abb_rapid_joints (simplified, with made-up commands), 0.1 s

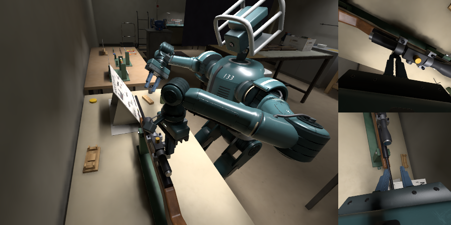R joints 86 46 -62 125 -103 73 -20, 448 -64 297, 51 51 -69, 81 -2 59, 30. L joints 110 53 -97 97 -77 98 55, 467 273 234, 1 0 -100, 19 -98 0, 7. Torso joints 333. Base. Camera 622 625 629, -31 -77 -55, -94 33 7
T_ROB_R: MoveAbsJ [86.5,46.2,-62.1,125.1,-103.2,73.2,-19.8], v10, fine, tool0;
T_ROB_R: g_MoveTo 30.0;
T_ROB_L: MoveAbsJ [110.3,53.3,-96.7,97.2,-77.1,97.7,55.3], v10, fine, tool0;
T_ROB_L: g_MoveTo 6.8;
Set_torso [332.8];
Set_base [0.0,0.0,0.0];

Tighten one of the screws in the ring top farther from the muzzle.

T_ROB_L: MoveAbsJ [109.9,53.5,-96.2,97.2,-77.3,98.0,49.4], v20, fine, tool0;
T_ROB_L: g_MoveTo 0.1;
Set_base [0.0,-0.2,0.0];
